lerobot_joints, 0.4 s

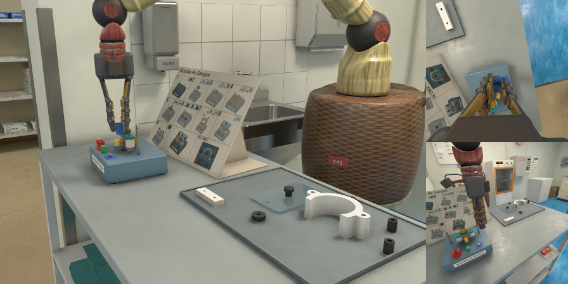R joints 33 48 16 54 0 63 -89, 683 -417 161, 0 1 -100, 83 -56 -1, 17. Torso joints 313. Camera 1337 393 401, -76 -58 -28, -61 79 0
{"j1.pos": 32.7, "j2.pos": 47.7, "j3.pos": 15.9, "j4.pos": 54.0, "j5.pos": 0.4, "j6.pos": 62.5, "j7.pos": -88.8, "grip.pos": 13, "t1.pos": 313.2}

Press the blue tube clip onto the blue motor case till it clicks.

{"j1.pos": 34.8, "j2.pos": 54.2, "j3.pos": 13.9, "j4.pos": 48.1, "j5.pos": 0.1, "j6.pos": 63.3, "j7.pos": -102.2, "grip.pos": 6, "t1.pos": 313.1}
